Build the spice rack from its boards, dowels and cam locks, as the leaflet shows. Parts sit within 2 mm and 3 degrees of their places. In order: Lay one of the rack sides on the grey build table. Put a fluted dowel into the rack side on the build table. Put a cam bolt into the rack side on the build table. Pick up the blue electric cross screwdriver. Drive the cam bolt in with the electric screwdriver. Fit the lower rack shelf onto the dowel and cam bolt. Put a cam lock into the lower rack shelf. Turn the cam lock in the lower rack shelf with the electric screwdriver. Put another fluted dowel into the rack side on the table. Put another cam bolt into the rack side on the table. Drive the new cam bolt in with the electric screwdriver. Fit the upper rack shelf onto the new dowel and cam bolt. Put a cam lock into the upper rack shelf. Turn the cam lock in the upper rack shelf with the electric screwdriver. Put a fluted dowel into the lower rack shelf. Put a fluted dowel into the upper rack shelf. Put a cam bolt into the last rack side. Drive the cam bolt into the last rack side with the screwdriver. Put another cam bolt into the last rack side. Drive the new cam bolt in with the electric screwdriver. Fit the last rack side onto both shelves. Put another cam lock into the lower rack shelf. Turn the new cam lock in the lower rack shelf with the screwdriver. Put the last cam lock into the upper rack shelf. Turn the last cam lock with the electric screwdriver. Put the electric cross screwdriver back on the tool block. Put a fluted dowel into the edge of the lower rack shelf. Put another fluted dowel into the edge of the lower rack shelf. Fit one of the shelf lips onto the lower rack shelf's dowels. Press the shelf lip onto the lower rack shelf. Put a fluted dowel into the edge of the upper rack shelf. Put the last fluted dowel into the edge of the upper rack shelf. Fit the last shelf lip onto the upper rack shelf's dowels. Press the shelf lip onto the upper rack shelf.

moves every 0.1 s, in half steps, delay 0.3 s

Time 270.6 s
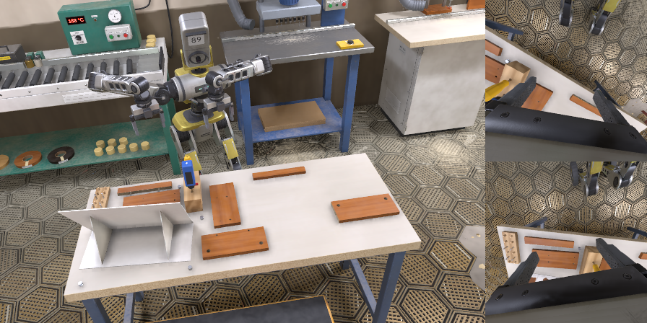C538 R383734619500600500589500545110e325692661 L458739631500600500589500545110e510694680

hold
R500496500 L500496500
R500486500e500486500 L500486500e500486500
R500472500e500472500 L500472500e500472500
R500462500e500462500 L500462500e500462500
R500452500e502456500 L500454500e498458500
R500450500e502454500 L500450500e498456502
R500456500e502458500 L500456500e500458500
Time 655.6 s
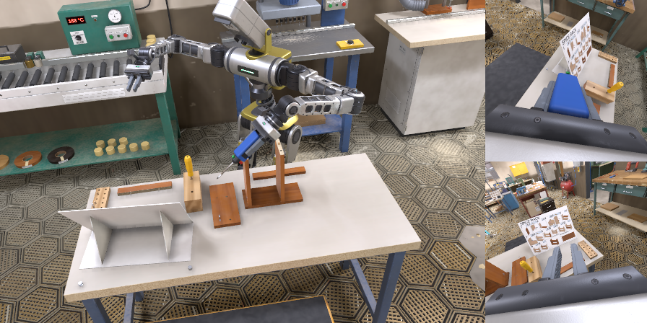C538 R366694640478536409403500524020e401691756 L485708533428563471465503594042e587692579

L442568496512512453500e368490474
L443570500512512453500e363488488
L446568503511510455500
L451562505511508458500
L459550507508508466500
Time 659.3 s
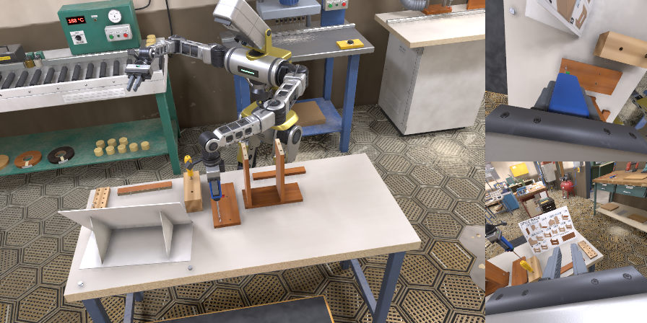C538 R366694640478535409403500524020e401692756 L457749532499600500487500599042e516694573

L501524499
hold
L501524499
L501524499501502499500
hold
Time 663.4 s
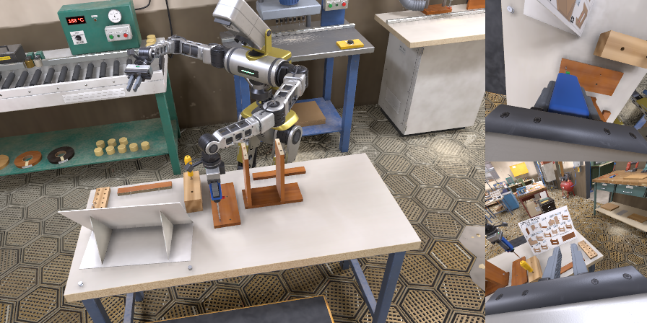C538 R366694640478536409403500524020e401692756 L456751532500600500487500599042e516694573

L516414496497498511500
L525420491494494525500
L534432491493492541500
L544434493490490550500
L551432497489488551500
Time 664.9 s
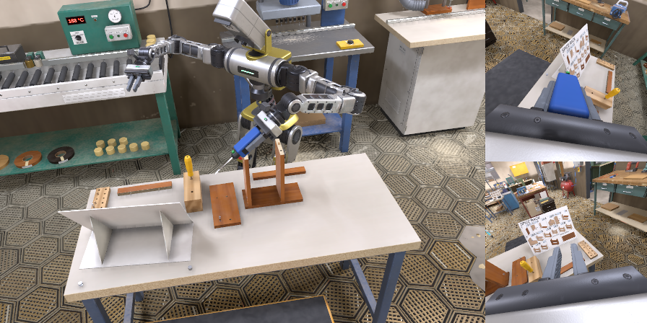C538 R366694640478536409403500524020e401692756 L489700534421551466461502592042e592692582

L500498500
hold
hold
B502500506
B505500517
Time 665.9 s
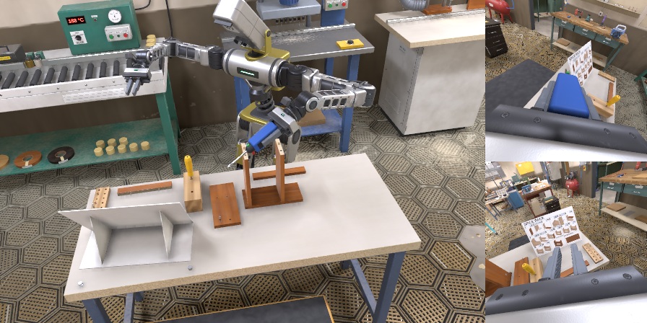C538 R367694628484536408401500517020e396692749 L503696532420541456452501588042e604692593

R501500497 L503498501501500502500 B520501572
R502500499 B520501571
B520501569
B518501564
L497500499 B515501556
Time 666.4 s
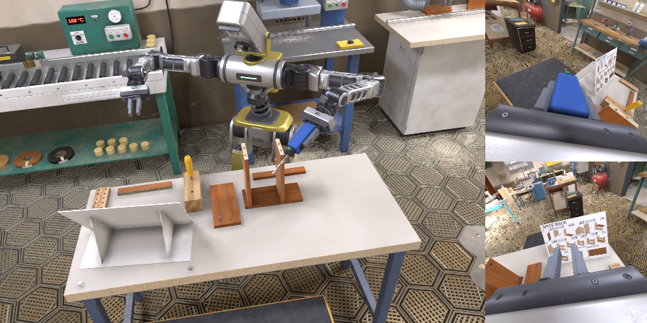C538 R382694584508536407400500491020e378692710 L537696526434541437431500573042e619692611

B513501545
B510501533
R497500503 L498498501 B505500519
hold
R495498505 L497496503
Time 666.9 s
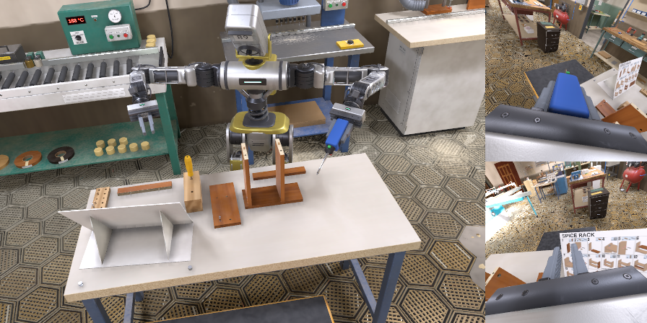C538 R402694551528536411405500470020e371692671 L566696528449541425417500556042e628692629

hold
hold
hold
hold
R484518491508506500500
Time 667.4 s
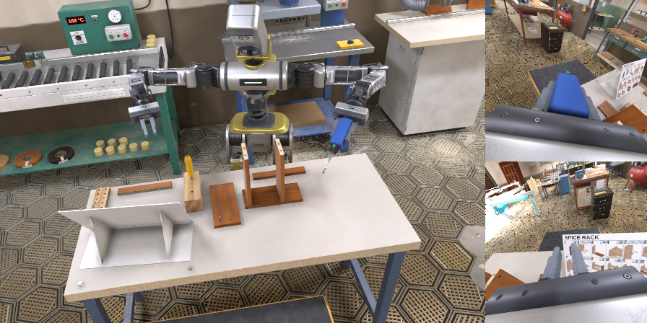C538 R404694549530536411405500468020e371692666 L568696529450541424416500554042e629692632

R464538480517512502500
R448558471523518503500
R433572466528524504500
R423584469531528503500
R416592474531530501500
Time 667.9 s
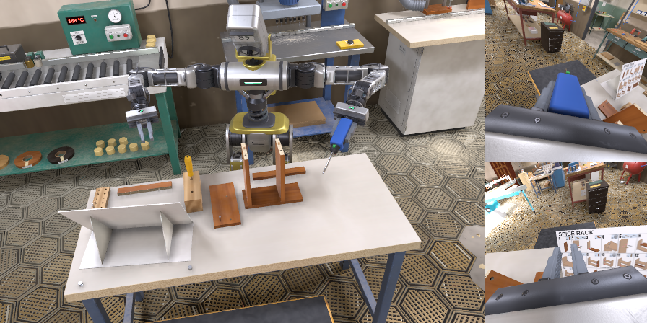C538 R398700546524543413403501474020e371692663 L568696528450541424416500554042e629692632

R412594483527532502500
R412594492525532500500
R413594504522532499500
R413594514520532499500
R413594522516532500500
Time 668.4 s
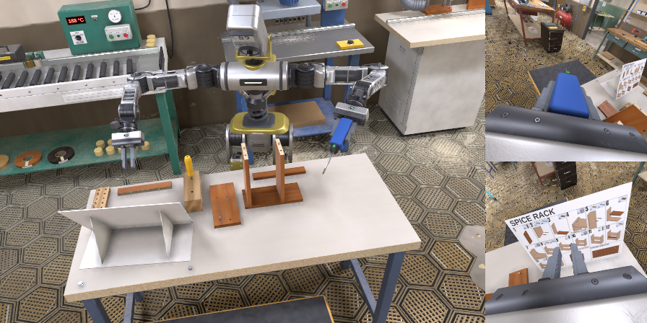C538 R376724539500566425400503502020e371693653 L568696528450541424416500554042e629692632

R415590530514530499500
R417588542512528499500e500506498
R419584550510528500500
R421578557508530498500
R424578563506528499500
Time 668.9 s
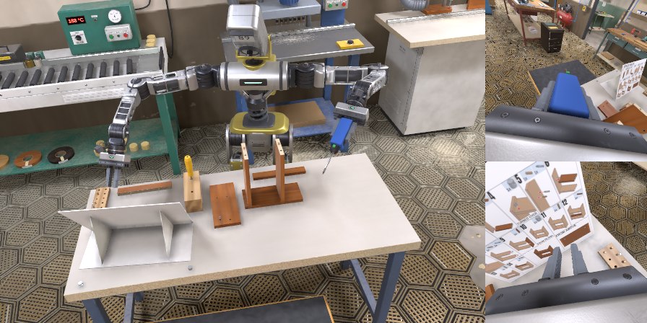C538 R352750544482578441405502532020e372697648 L568696528450541424416500554042e629692632

R431570565504524499500
R441558565504522499500
R453544556502518500500
R466532541500514500500
R483516523
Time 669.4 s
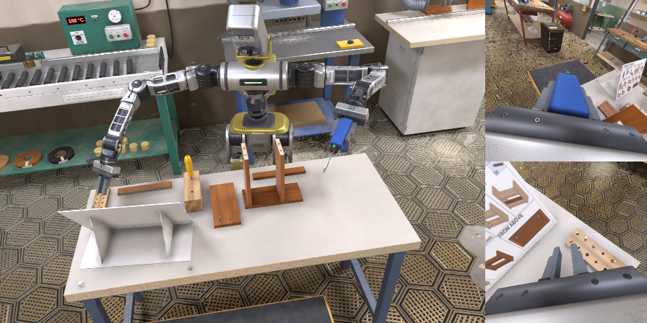C538 R331772561469582452416501555020e372699650 L568696528450541424416500554042e629692632

hold
R500500500
hold
hold
hold
hold
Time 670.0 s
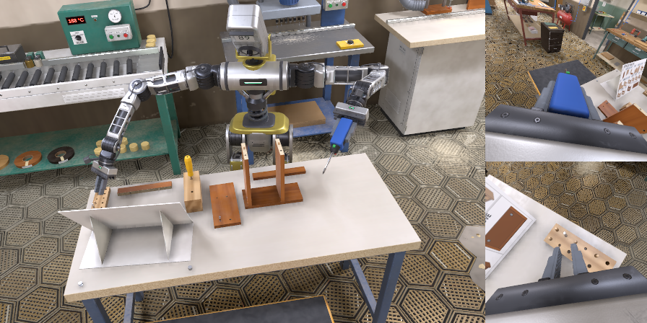C538 R325777568465582455421500562020e372700652 L568696528450541424416500554042e629692632

R488504484
R474508467
R465516457
R466522459
R478530474
R491536490
R498530499
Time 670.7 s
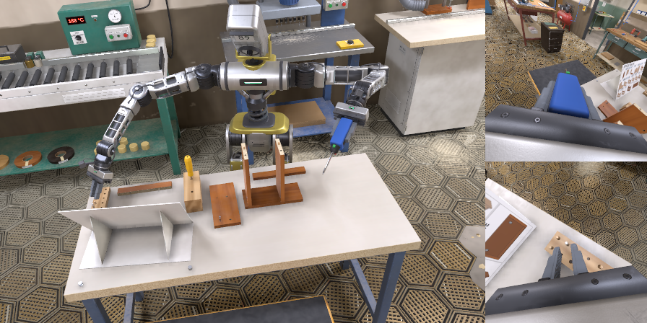C538 R322779563466582455421501561020e374704643 L568696528450541424416500554042e629692632

R498522500
hold
R500502500
hold
hold
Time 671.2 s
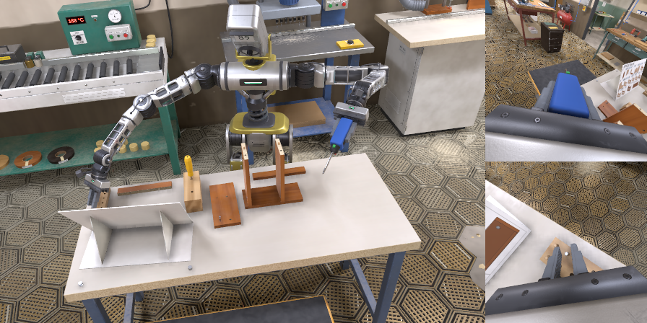C538 R318787559466582455421501562020e378712634 L568696528450541424416500554042e629692632

hold
hold
R500500500500500500480
hold
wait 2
R500490500
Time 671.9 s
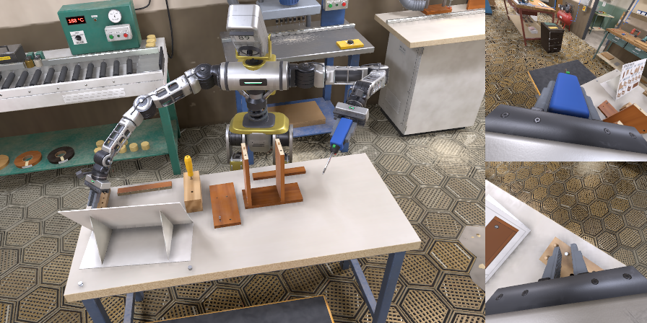C538 R318787559465582455421500562011e378712634 L568696528450541424416500554042e629692632

R500470500
R498444500
R500426502
R500416502
R500414500
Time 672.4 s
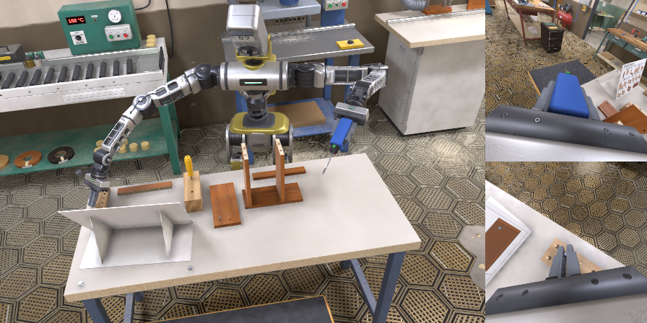C538 R318784558465582455421500562005e377710635 L568696528450541424416500554042e629692632

R500422500
R500438500
R500462500
R498484500
hold
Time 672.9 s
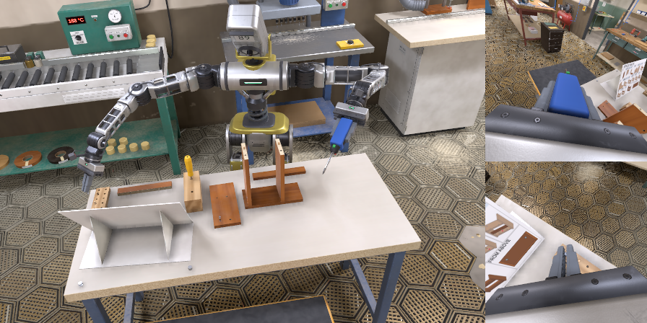C538 R318764558465582455421500562005e373700643 L568696528450541424416500554042e629692632

hold
hold
B497500495
B490500482
R499500504 B481501465
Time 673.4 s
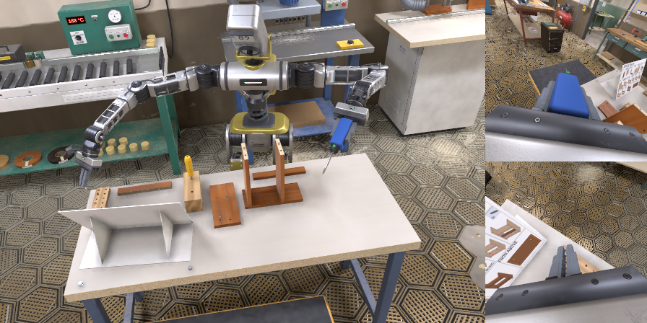C538 R318757559465582455421500562005e373698644 L568696528450541424416500554042e629692632

R498498507500502500500 L497496505 B472501450
R498498507 L497496503 B467501442
B466502440
B469502445
B476501456
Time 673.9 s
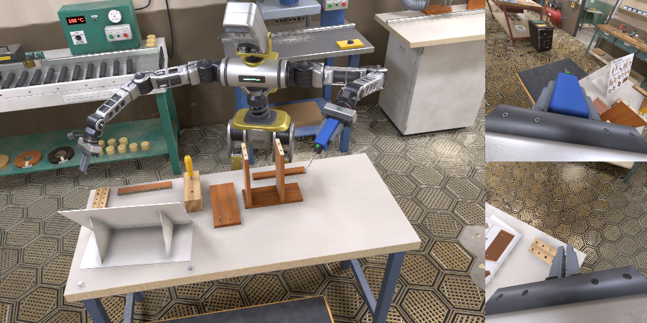C538 R308757591460583461430500571005e373698664 L553697531441541430423500564042e626692627

B485501472
R500502496 L501500497 B495500489
R502502492 L503500498
L503500498
hold
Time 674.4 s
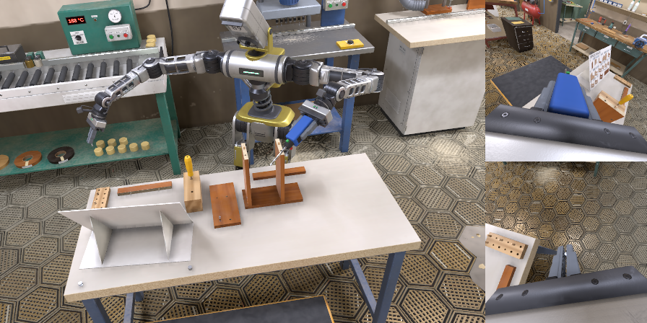C538 R301757637454582467442500582005e378698703 L533696538431541440435500576042e620692619

hold
hold
hold
R521498493502498499500
R548494484506494499500
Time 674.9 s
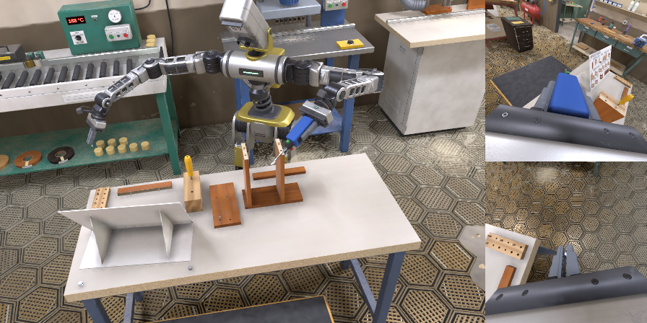C538 R301757636454583468442500582005e378698703 L533696537431541441435500576042e620692619

R571494476509492500500
R588494469508490498500
R603498463509486495500
R611500461508482493500
R614504459505480493500
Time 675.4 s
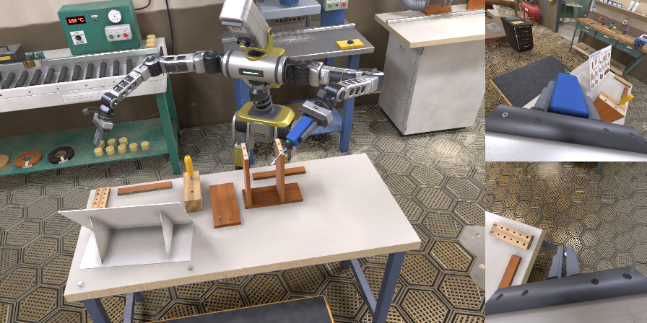C538 R311756633455584469439497579005e378697706 L533696537431541441435500576042e620692619

R616508458505480493500
R617510459504478491500
R619512463501476490500
R620512465499476489500e498498488
R619512467498476488500e498500485
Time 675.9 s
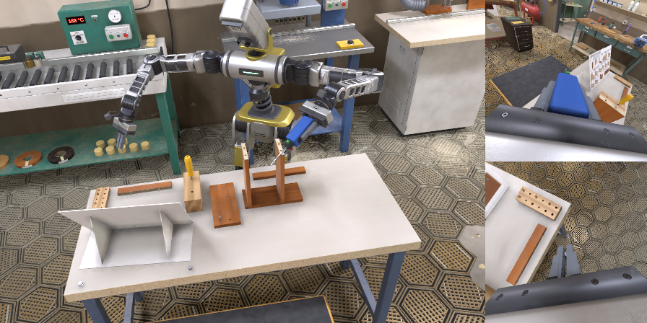C538 R344757621466588467425496566005e378696709 L533696537431541441435500576042e620692619

R621512471497476486500e498502480
R623512474495476487500
R622510477496474489500
R623512481494474490500
R623512481493474488500
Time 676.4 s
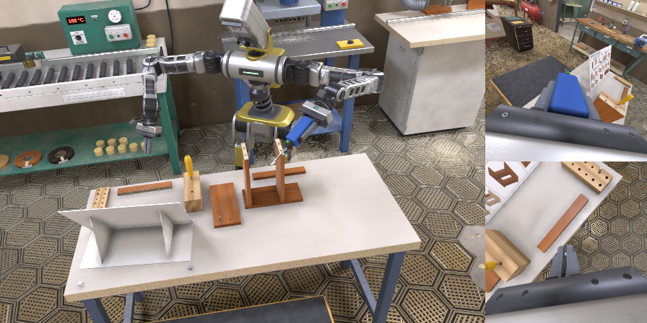C538 R378760612484590460412506548005e378697705 L533696537431541441435500576042e620692619

R623510481493474488500
R622510477491474492500e504514450
R621514475490474494500e507514439
R618520468491472496500
R610528459491472500500
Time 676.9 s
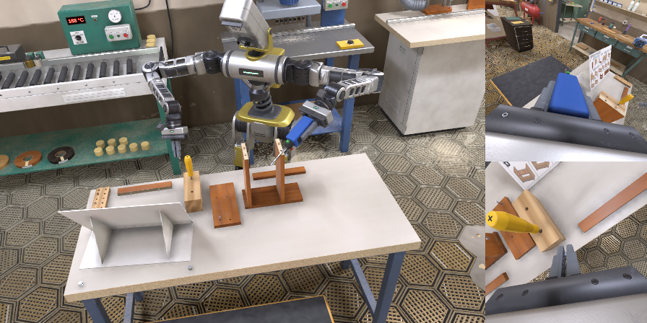C538 R412763606504588453404517524005e378701696 L533696537431541441435500576042e620692619

R598536445490470506500
R582544433489470513500
R560550427489474518500e545530413
R537552427490478519500e546522423
R518544437492482518500
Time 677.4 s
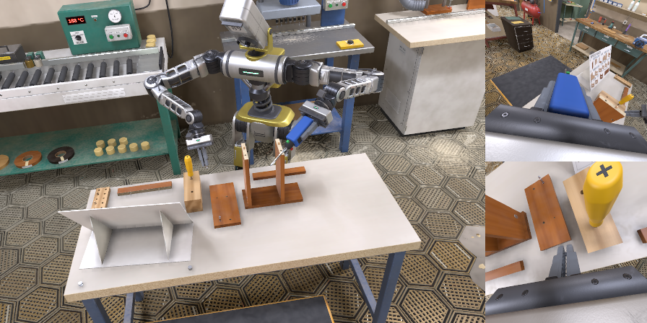C538 R440770596516584449402518499005e383708675 L533696537431541441435500576042e620692619

R506534453494488515500
R497518474
R496504493499498503500
hold
hold
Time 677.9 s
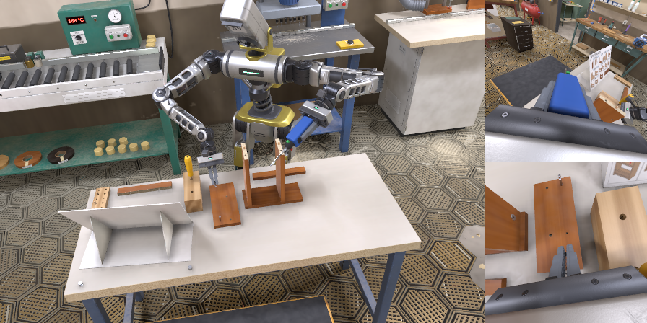C538 R451783578513583445402501478005e394715657 L533696537431541441435500576042e620692619

hold
R500500500
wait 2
R504502479
R507504459
R507502452
R507502455
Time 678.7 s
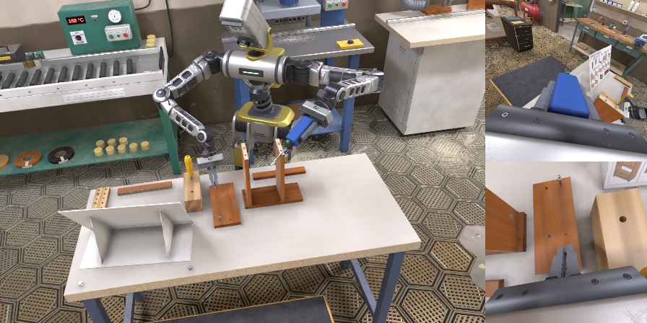C538 R450783577513583445403500477005e395715656 L533696537431541441435500576042e620692619

R506504469
R504508482
R502510492
R499510498
R498506501
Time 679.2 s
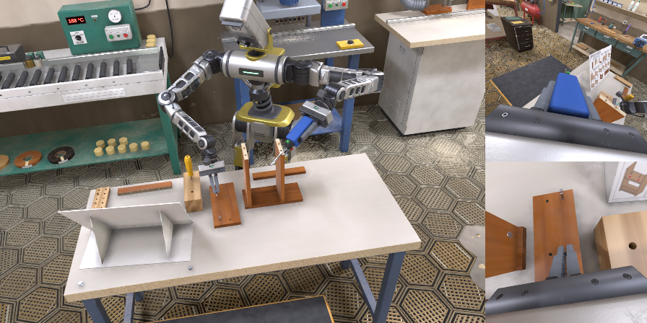C538 R452785566513583445403500477005e401716649 L533696537431541441435500576042e620692619

R498504501
R500502500
hold
R503500501
R504500503
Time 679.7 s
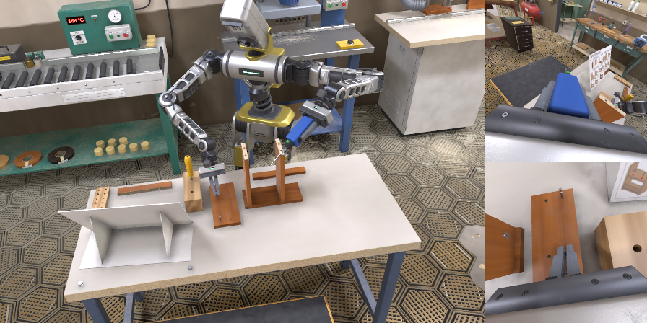C538 R452786565513583445403500477005e402717648 L533696537431541441435500576042e620692619

R502502503
R497502504
R498502501
R497502499
R499502498
R500504500
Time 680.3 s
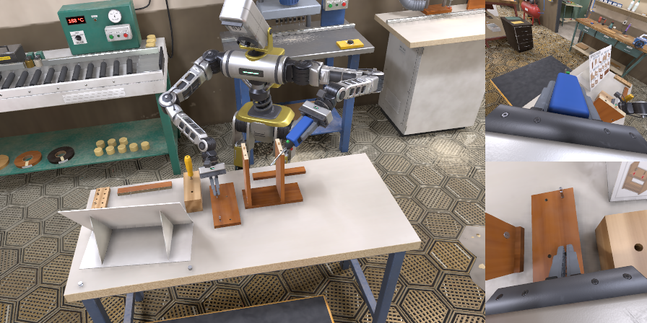C538 R453787565512583445403500477005e402717648 L533696537431541441435500576042e620692619

hold
hold
hold
R497504499500522500500e511508491
R497506499500546500500
R497508499500552500500
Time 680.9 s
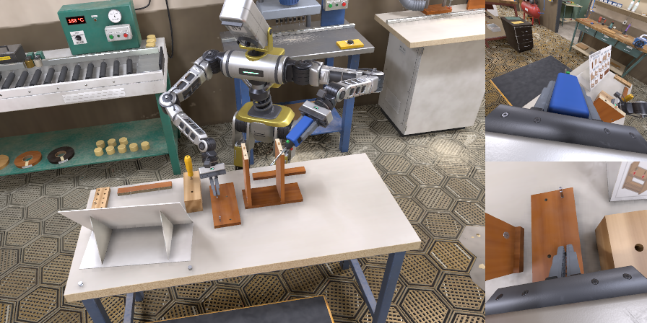C538 R452787565513583445403500477005e403718648 L533696537431541441435500576042e620692619

R497510499499552498500
R497510499501552497500
R498512501502552499500
R498512501502554499500
R497512504501550497500e541514479
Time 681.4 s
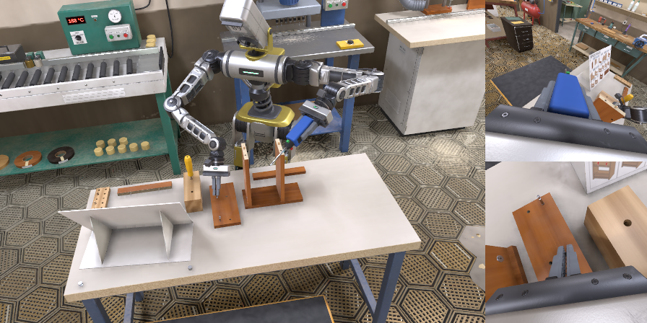C538 R452787565489582444402499519005e408722646 L533696537431541441435500576042e620692619

R499512503501530497500
hold
hold
R500500500500500500500
hold
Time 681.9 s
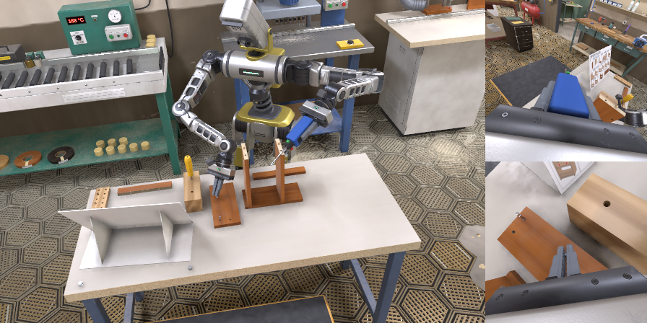C538 R451787565469582452416499554005e417726641 L533696537431541441435500576042e620692619

hold
hold
R499500498500500500515 L481488506504500495500
R500498500 L461476513511500491500
R508484509501502497500 L438470521519498485500
R514464522 L422472528523496480500
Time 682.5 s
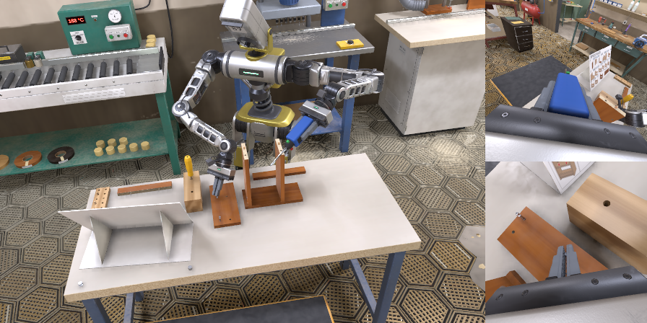C538 R451787565469582452416499554005e417726641 L533696537431541441435500576042e620692619

R514434529498498501500 L406480532527496475500
R507410528498492501500 L396494536530496472500e391458405
R491392521496486500500 L391512539532496471500
R474384515492480498500 L394528539530496472500
R457384513491476496500 L400546538528496473500
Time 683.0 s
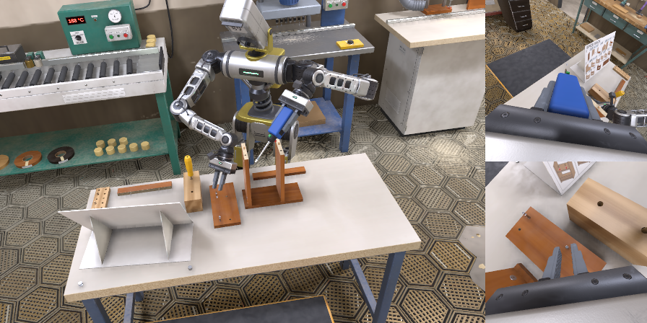C538 R453779569469582452415500553020e415723641 L515690543441563449433496574042e605689599

R443388514490476499500 L404558538526494474500
R434396517487478501500 L409566535525494475500
R425404522486478499500e428450584 L415572532526496476500
R417410524485478502500 L421580531522496478500
R414414526483480503500 L425586531520494479500
